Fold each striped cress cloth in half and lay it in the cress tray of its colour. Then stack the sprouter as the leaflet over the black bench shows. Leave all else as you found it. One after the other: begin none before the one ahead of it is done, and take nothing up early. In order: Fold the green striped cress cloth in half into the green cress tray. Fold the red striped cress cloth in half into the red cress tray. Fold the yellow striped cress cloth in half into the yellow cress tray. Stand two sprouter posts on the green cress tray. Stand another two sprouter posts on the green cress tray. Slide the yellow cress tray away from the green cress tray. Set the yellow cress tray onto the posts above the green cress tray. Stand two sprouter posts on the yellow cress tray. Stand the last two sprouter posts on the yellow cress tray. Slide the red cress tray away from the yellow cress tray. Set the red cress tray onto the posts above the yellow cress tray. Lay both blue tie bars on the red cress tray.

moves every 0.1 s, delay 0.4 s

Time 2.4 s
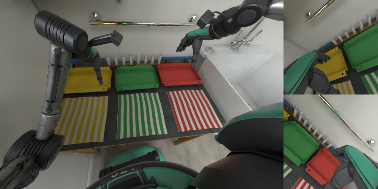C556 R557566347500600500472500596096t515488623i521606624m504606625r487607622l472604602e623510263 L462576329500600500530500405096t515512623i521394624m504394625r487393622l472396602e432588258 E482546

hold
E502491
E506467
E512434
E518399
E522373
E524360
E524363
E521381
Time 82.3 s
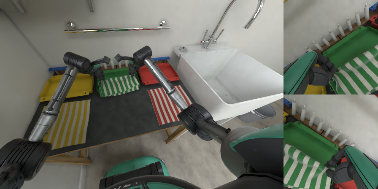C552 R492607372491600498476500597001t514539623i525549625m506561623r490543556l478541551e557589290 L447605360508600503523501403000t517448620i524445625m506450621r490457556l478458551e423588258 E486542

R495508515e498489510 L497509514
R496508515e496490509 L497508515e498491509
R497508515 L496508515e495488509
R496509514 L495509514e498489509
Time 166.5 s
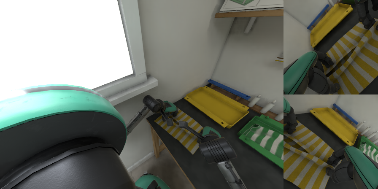C541 R555630300493599509573499568000t516541623i523556625m506556625r490544556l478542551e561606199 L527627336498600509412503453053t515487625i524419626m506419625r490460564l479461559e440608277 E550535

L502499501i500506500m500505500
L502499501t500495500i500506500m500505500
L502500501t500499500i500502500m500501500r500499500
L502500501t500494499i499504499m500503499r500499499l500500499
Lt500499500m500501500r500499500
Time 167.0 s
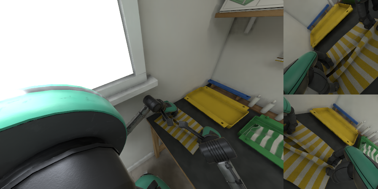C541 R555630300493599509573499568000t516541623i523556625m506556625r490544556l478542551e561606199 L527627337498600509412503453044t515483625i524423626m506423625r490460566l479461560e440608277 E550535

Lt500494499i500505499m500503499
Lt501491498i500506499m500505499r499500497l500500497
Lt501487497i500507499m500507498l501500497
L500501500t501489498i499506499m500506499
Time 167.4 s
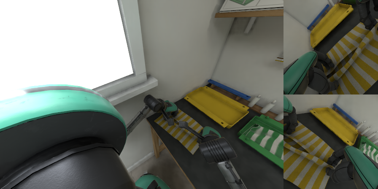C541 R555630300493599509573499568000t516541623i523556625m506556625r490544556l478542551e561606199 L528627337498600509412503453036t515478624i523428625m506427625r491460565l479461559e441609278 E550535

Li500505499m500505499r500500497l501499498
Lt500495499i500504500m500504500l501499498
Lt500496499i500504500m500504500r500500497l500500498
L500500500t500496499i500504500m500503500r500499497l500500498
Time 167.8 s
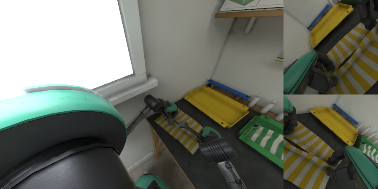C541 R555630300493599509573499568000t516541623i523556625m506556625r490544556l478542551e561606199 L528627337498600510412503453018t516468622i523436624m506433623r490460563l479461557e441609278 E550535

Lt500496500i500504500m500503500l500500498
Lm500503500r500499498l500499498
Lt500497499i499504499m500503499r500499498
Lt500496499i499505499m500504500l500499499
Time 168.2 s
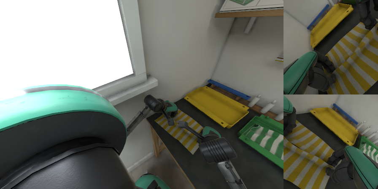C541 R555630300493599509573499568000t516541623i523556625m506556625r490544556l478542551e561606199 L528627337498600509412503453007t516461621i523441624m506438623r490460560l479460554e441609278 E550535

Lt500495499r500499499l500499499
Lr500499499
L500501500t500494498i500505498m500503499
Lt500493498m500504499
hold
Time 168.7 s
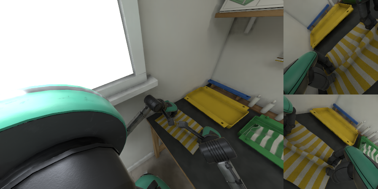C541 R555630300493599509573499568000t516541623i523556625m506556625r490544556l478542551e561606199 L528627337498600509412503453001t516459621i523444624m506442623r490458557l478459552e441609278 E550535

Li499505499
Li499505499
Lt501492497m499504498
Li499506498
hold
R500499499 L500500499
R501497498 L501499499
R502496496501500501500 L503498498
R503495495 L504497497
R504495494501500501500 L505497495
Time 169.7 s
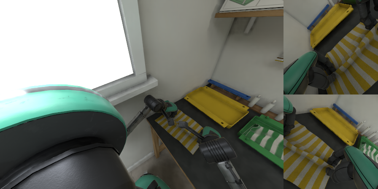C541 R555630300493599509573499568000t516541623i523556625m506556625r490544556l478542551e561606199 L528627337498600510412503453000t516460623i524445625m506444624r490457556l478458551e441609278 E550535

R505495493 L506498494
R507497491 L508498493
R508497490 L510497491
R508497490 L510496491
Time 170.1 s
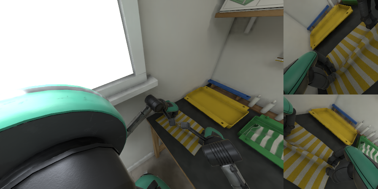C541 R556628299492599510573499568000t516542623i523556625m506556625r490544556l478542551e562606198 L529627336498600509412503453000t516459622i524446624m506445624r490457556l478458551e442609278 E550535

R507497491 L510496492
R505495493 L508494495
R504492496 L508492497
R504487498 L508487500
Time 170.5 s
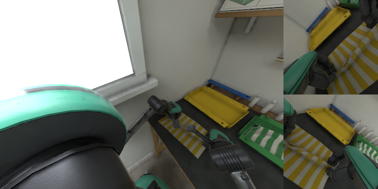C541 R559627295491599511573499568000t516542623i523556625m506556625r490544556l478542551e563606194 L532626333498600509412503453000t516459622i524446624m506445623r490457556l478458551e444609277 E550535

R505483500 L509483502
R505480501 L511479504
R506479502 L511479505
R507481503 L511481505
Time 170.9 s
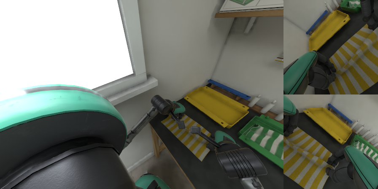C541 R561625293491599511573499568000t516542623i523556625m506556625r490544556l478542551e564606192 L536623331498600510412503453000t516459622i524446624m506445623r490457556l478458551e447610278 E550535

R507484503 L511484506
R508486504e508496509 L512486506
R509488505 L513488507
R511489507 L514489508
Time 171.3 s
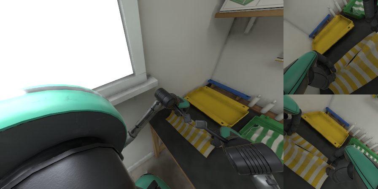C541 R563617293491599511573499568000t516542623i523556625m506556625r490544556l478542551e566605195 L540615332498600510412503453000t516459622i524446624m506445623r490457556l478458551e454611283 E550535

R512489508 L514489509
R513490509 L514490510
R514491510 L515490510e514494516
R515492511 L516492510e509492521
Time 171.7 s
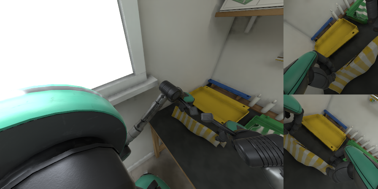C541 R566611295491599511573499568000t516542623i523556625m506556625r490544556l478542551e568603198 L545609335498600510412503453000t516459622i524446624m506445623r490457556l478458551e461610289 E550535

R515493511e512490507 L515493511e508492519
R513495510e515489505 L512495510
R511496508e514489504 L510496508
R506498504 L506498504
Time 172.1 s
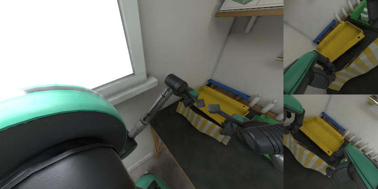C541 R572607299491599511573499568000t516542623i523556625m506556625r490544556l478542551e570601203 L551605339498600509412503453000t516459622i524446624m506445623r490457556l478458551e468608294 E550535

hold
L500500500
hold
hold
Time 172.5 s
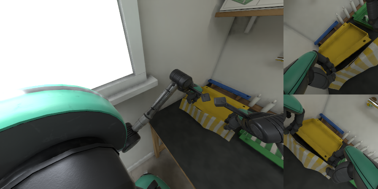C541 R577605303491599511573499568000t516542623i523556625m506556625r490544556l478542551e575597205 L556604343498600509412503453000t516459622i524446624m506445623r490457556l478458551e472606300 E550535

hold
hold
hold
hold
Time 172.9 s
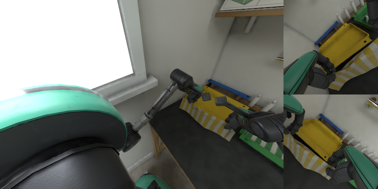C541 R577605303491599511573499568000t516542623i523556625m506556625r490544556l478542551e576596206 L556604343498600510412503453000t516459622i524446624m506445623r490457556l478458551e472605300 E550535

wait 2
R501501505 L501501504
R502503510 L503503509
R504505514e505493507 L504504514
R505506515e510490507 L505505516
R507506515e509491507 L506506516
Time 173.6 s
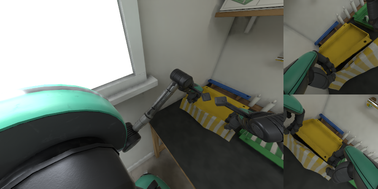C541 R577605303491599511573499568000t516542623i523556625m506556625r490544556l478542551e576596206 L556604343498600510412503453000t516459622i524446624m506445623r490457556l478458551e472605300 E550535

R507507516 L508507515
R510506515 L510505515
R512506513 L512505513
R513505512 L514505512
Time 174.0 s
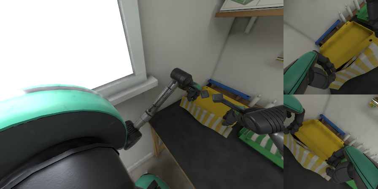C541 R579608308491599510573499568000t516542623i523556625m506556625r490544556l478542551e578594208 L558606348498600509412503453000t516459622i524446624m506445623r490457556l478458551e473604302 E550535

R514505512 L515506511
R515505512 L515505512
R515504512 L515505511
R515504512 L515504511
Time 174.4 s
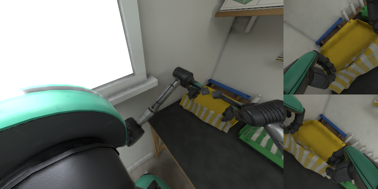C541 R584610314491599510573499568000t516542623i523556625m506556625r490544556l478542551e578592212 L562608354498600509412503453000t516459622i524446624m506445623r490457556l478458551e476603304 E550535

R515505512 L515505511
R516506511 L515506511
R515506510 L515506511
R515507510 L515506510
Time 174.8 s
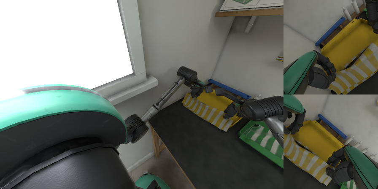C541 R590612319491599510573499568000t516542623i523556625m506556625r490544556l478542551e578590215 L568610359498600509412502453000t516459622i524446624m506445623r490457556l478458551e481600307 E550535

R515507509 L516507509e508491507
R516507508 L516508508e505489511
R516508508 L515508508
R516508509 L515508508
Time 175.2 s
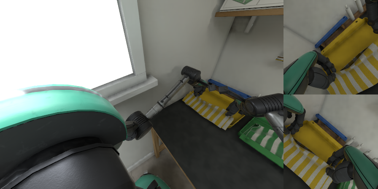C541 R596615324491599510573500568000t516542623i523556625m506556625r490544556l478542551e579588218 L575613364498600509412502453000t516459622i524446624m506445623r490457556l478458551e486597309 E550535

R516509509 L516508508
R516509509 L517509508e511489507
R516510508 L516510508e509487510
R514509508 L514510509e509488508
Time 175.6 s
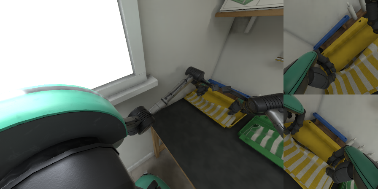C541 R603619327491599510573499568000t516542623i523556625m506556625r490544556l478542551e579585221 L581616367498600509412503453000t516459622i524446624m506445623r490457556l478458551e490593312 E550535

R513509507500499500500 L513509507
R510507506 L511507505
R508506504 L508505504e506492503
R506504503 L505504503e502493505
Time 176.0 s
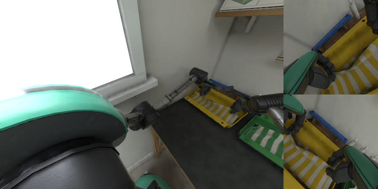C541 R609622331491599511573499568000t516542623i523556625m506556625r490544556l478542551e578582225 L588620371498600509412502453000t516459622i524446624m506445623r490457556l478458551e494589314 E550535

R504502502 L503502503e500494505
R501501501
hold
hold
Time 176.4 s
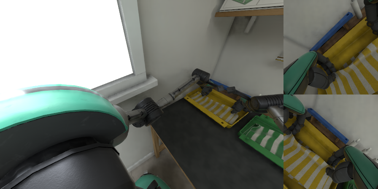C541 R613626333491599510573500568000t516542623i523556625m506556625r490544556l478542551e578580228 L592623373498600509412503453000t516459622i524446624m506445623r490457556l478458551e498585316 E550535

hold
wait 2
L500500499
hold
hold
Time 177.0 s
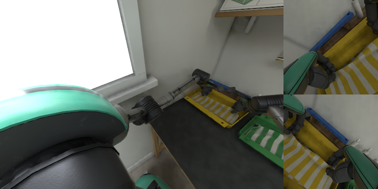C541 R614626333491599510573499568000t516542623i523556625m506556625r490544556l478542551e578579229 L593624373498600509412503453000t516459622i524446624m506445623r490457556l478458551e499583317 E550535

hold
hold
L500499499e505504493
Le509506488
L500500499e510506486
Le507503491
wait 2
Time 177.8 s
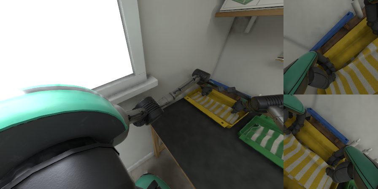C541 R614626333491599510573499568000t516542623i523556625m506556625r490544556l478542551e578579229 L593624373498600509412503453000t516459622i524446624m506445623r490457556l478458551e499584316 E550535

hold
R500500500t500509497i499495498m500496498r500499501 Lt501494498i499503499m500501499r500500501l500500501
R501500501t500499499i500501499m500502499r500499502l501498503 L501499500t500502500i500497500m500496501r500502503l500500503e498498504
Rt499490501i501507500m500508500r500496506l500499505 L501499501t499510502i500491501m501491502r500502506l501502506e498496506
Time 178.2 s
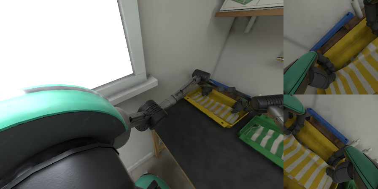C541 R614626333491599510573499568000t516542623i523556625m506556625r490544556l478542551e578579229 L593624373498600509412503453000t516459622i524446624m506445623r490457556l478458551e502585312 E550535

R501499501t499487502i501508501m500509501r500498505l501498507 L501499502t499512502i500490501m501491502r500501508l501502507e498496506
R502499501t499488502r500499504 L502499501t500510502i500492501r500501506e499496505
R503499501t500494501r500500502l501499503 Lr500500504l500501503e499496505
Rr500500502 L502499501t500502500
R502498500r500500502l500500501 L501499501
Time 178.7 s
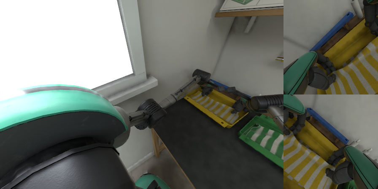C541 R614626334491599510573499568009t516536623i524560624m506561624r490540560l478540555e578579230 L593624373498600509412503453010t515464623i523440625m506439625r490459561l478460555e501585313 E550535

R502498501r500500502 L502498501
R503497501r500500502 L503496501
R504496502 L504496502
R505495502 L505496502
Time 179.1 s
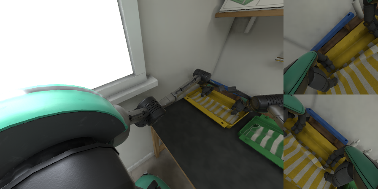C541 R615626334491599511573499568022t515528624i524565626m506566625r490540564l479539559e578578230 L594624374498600509412503453022t515471624i523435626m507435626r490460566l478461560e501583315 E550535

R505495502 L506495502
R504495502 L506494502
R504495502 L504495502
R504495502e505493501 L504495502
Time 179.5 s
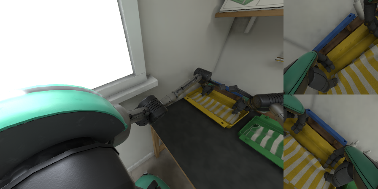C541 R617625335491599511573499568022t515528624i524565626m506566625r490540566l479539560e578577231 L595623375498600509412503453022t515472624i523435626m507435626r490460566l478461560e502582315 E550535

R504495502e507492500 L504495501
R505492501e506492500 L505492501
R504491501 L504490501
R504490500 L504490500
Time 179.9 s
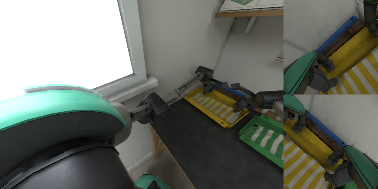C541 R619623336491599511573499568022t515528624i524565626m506566625r490540566l479539560e578575233 L597621375498600509412503453022t515472624i523435626m507435626r490460566l478461560e505579316 E550535

R501490496 L502490495
R500488491 L500488491
R499488487 L497488488e492507502
R497487487t500498500i500503500m500503500 L496487488t500502500i500498500m500497500
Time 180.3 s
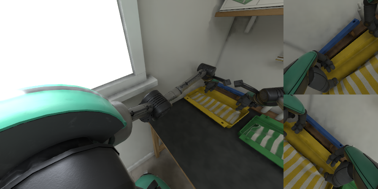C541 R621620336491599511573499568022t515528624i524565626m506566625r490540566l479539560e580571233 L599617376498600509412503453022t515472624i523435626m507435626r490460566l478461560e507576316 E550535

R493489485t500497500i500504500m500504500 L492489486t500504500i500496500m500496500e487509504
R489492483500500500500t500497500 L489491484e482512505
R485492480 L485493480e479515503
R483491478 L483492478
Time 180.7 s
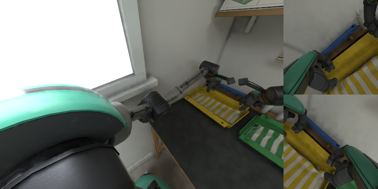C541 R620615333491599511573499568023t515528624i524565626m506566625r490540566l479539560e582573230 L599613372498600510412503453022t515472624i523435626m507435626r490460566l478461560e506578316 E550535

R484491478 L484491478
R486493481 L486492482
R492496489 L492495489
R497499496
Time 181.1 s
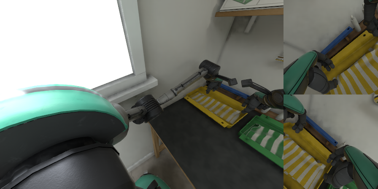C541 R615612326492599511573499568029t515525624i524569626m506569625r490540566l479539560e585577222 L594609365498599510412503453030t515476624i523431626m507431626r490460566l478461560e499582318 E550535

hold
hold
hold
hold
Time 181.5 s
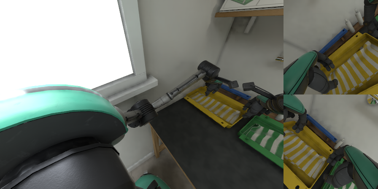C541 R611610319491599511573499568030t515525624i524569626m506569625r490540566l479539560e587581215 L590607359499599510412503453030t515476624i523431626m507431626r490460566l478461560e493587317 E550535

hold
R500499500
hold
R499499499
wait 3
B502498495
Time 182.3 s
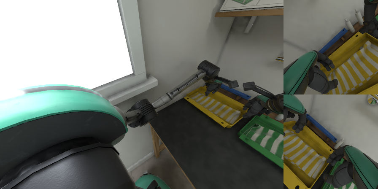C541 R611609319491599511573499568030t515525624i524569626m506569625r490540566l479539560e587581215 L590607359498600510412503453030t515476624i523431626m507431626r490460566l478461560e493587317 E550535

B508492482
B517484464
B523478450
B526476444
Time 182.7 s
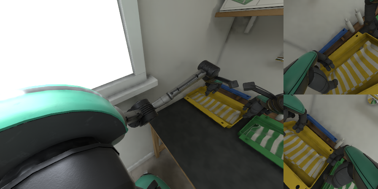C541 R611609319491599511573499568030t515525624i524569626m506569625r490540566l479539560e587581215 L590607359498600510412503453030t515476624i523431626m507431626r490460566l478461560e493587317 E550535

B524477447
B519482459
B511490477
L496498500
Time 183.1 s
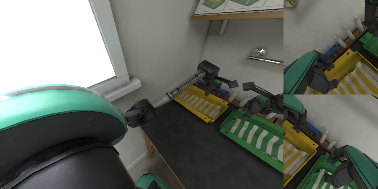C541 R611610319491599510573499568030t515525624i524569626m506569625r490540566l479539560e585581217 L589607359498600509412503453030t515476624i523431626m507431626r490460566l478461560e489587317 E550535

hold
hold
hold
hold
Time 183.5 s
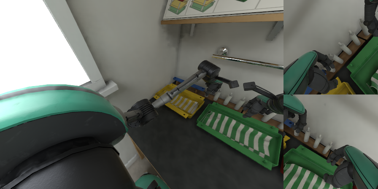C541 R610610319490599511573499568030t515525624i524569626m506569625r490540566l479539560e586581215 L589607359498599510412503453030t515476624i523431626m507431626r490460566l478461560e492587317 E550535

hold
hold
hold
E488499
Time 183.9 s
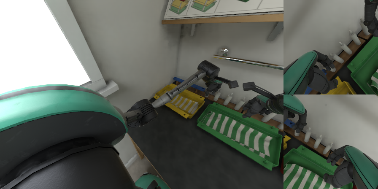C541 R611609319491599511573499568030t515525624i524569626m506569625r490540566l479539560e587581215 L589607359498600510412503453030t515476624i523431626m507431626r490460566l478461560e493587317 E550535

E463498
E428497
E395496
E372495
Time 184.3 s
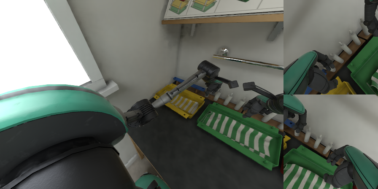C541 R611609319491599511573499568030t515525624i524569626m506569625r490540566l479539560e587581215 L589607359498600510412503453030t515476624i523431626m507431626r490460566l478461560e493587317 E550535

E364494
E372495
E397496
E434497
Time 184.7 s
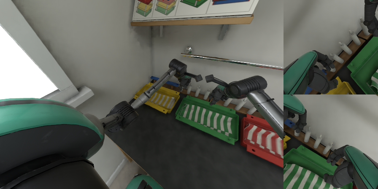C543 R581609346488599508551499586030t515525624i524569626m506569625r490540566l479539560e588581239 L550607378496600509429503430030t515476624i523431626m507431626r490460566l478461560e469587311 E534534

hold
hold
hold
hold
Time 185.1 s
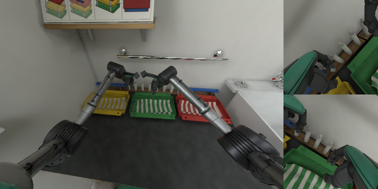C544 R516608370486599501503499600030t515525624i524569626m506569625r490540566l479539560e573580279 L473606383492600505472503404030t515476624i523431626m507431626r490460566l478461560e435586285 E504533

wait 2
R501499500501497499500 L501499498501503501500
R501498500503494497500 L502499497502505502500
R502498500505492496500 L504498496503507503500
R502498501506491495500 L505498496504509503500
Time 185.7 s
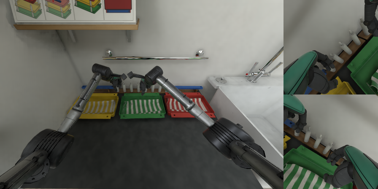C543 R505608370486599500495499600030t515525624i524569626m506569625r490540566l479539560e570581284 L461606380492600505479503402030t515476624i523431626m507431626r490460566l478461560e431586279 E500533

R502499501506490494500 L505498497505510504500
R501498501506489494500 L505499497505511504500
R502498501506488494500 L505498497505511504500
R502498502506488495500 L506498497504511504500
